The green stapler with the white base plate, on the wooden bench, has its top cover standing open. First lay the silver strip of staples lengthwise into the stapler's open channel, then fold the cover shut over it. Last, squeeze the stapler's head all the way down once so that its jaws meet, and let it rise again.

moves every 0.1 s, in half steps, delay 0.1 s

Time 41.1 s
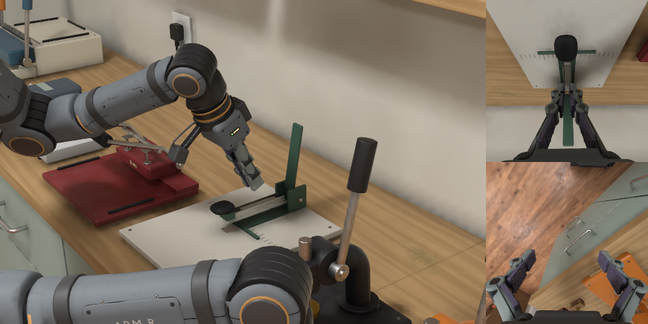C525 R503656395500600500518500598106e423607410 L498645554536590524443500582008e406625565

L562390545503500497500
L570392550503500495492
L576408555503500495500
L581428557
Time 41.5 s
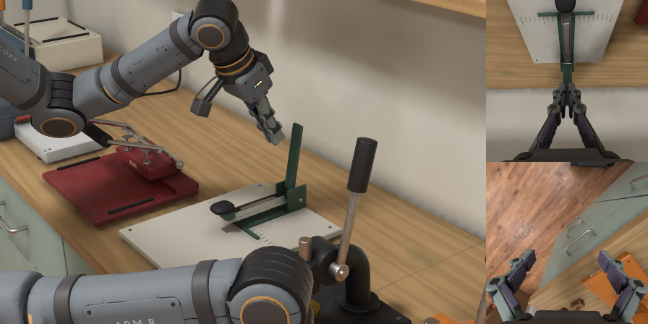C525 R503656395500600500518500598106e423607410 L509628561538589525443500582000e418618567

L578464556
L569496548
L544530529
L514546510
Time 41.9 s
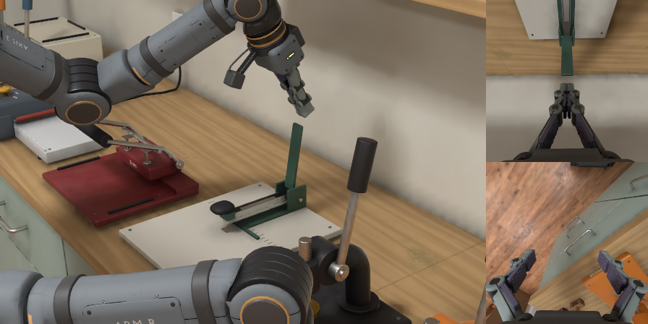C525 R503656395500600500518500598106e423607410 L522623570538589525443501582000e428611564

R496498499 L486542490
L464524476
L448508465
L437500458
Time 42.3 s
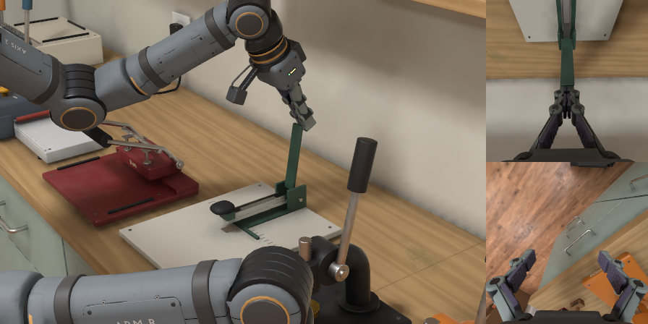C525 R503656395500600500518500598106e423608410 L520629569539588526443501582000e426613564

L429506452499500503500
L426514449
L423528448496500506500
L426542449494500508500
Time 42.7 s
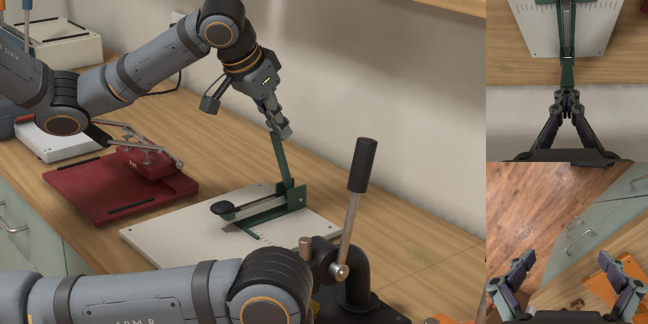C525 R503656395500600500518500598106e423607410 L510630561539589526443501582000e419617567

L433556453493500511500
L442568459493500511500
L453576467493500511500
L464578476493500511500
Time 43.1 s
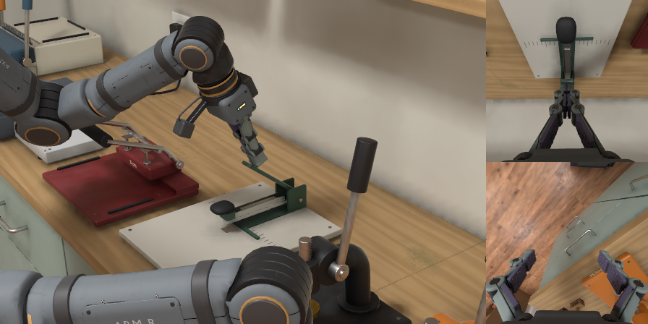C525 R503656395500600500518500598106e423607410 L499639554534591523443500582000e412621567

L474568486493500511500
L484554491494500508500
L490536495
L495522497
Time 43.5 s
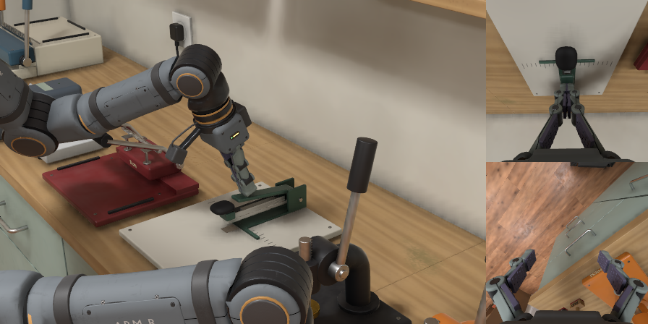C525 R503656395500600500518500598106e423607410 L496650552529594520443500582000e407625565

L497512499
L497506499
L497504499
L497504499
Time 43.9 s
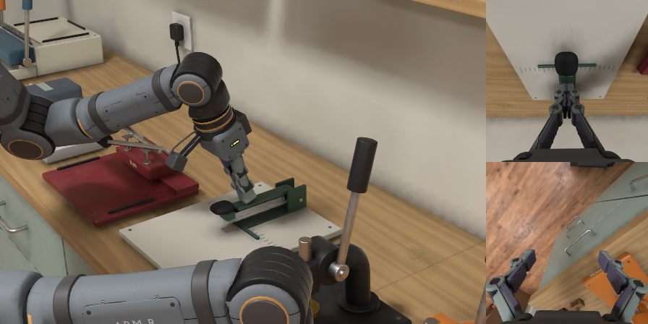C525 R503656395500600500518500598106e423607410 L495653551529594520443500582000e406626564

hold
hold
L496490499
L492476496
L481460487
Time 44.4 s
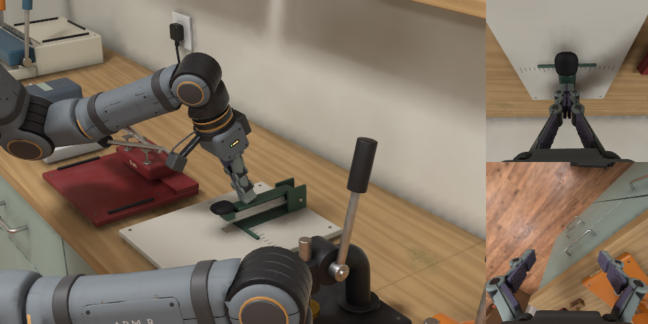C525 R503656395500600500518500598106e423607410 L495653551529594520443500582000e406626564

L468450479
L457464472
L454488471
L464512476
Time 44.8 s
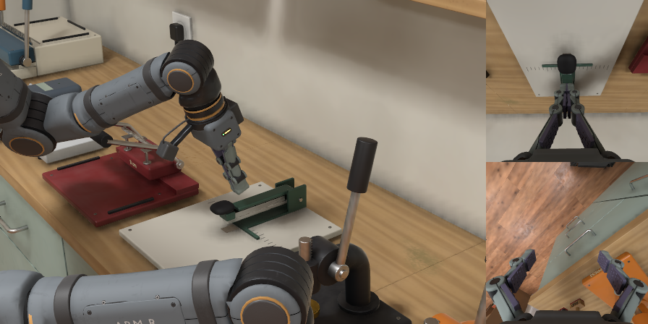C525 R503656395500600500518500598106e423607410 L492647549529594519443500582000e405625566

L478524484
L489526493
L495526497
L496524499
